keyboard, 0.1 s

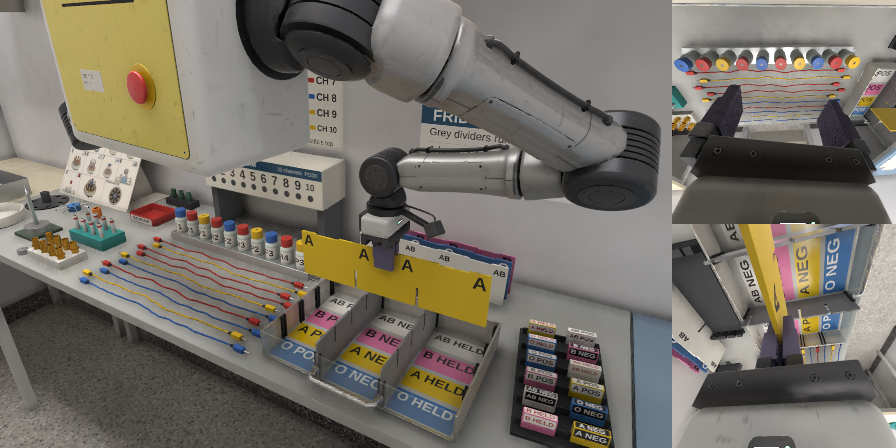R 88 407 723, 3 100 -1, -54 1 -84, 4. L -258 299 1138, 8 100 1, 75 -6 -65, 94. Base. Camera 609, -1 41 91, 100 1 0

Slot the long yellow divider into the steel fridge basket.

R> a2 f8 s5 x4
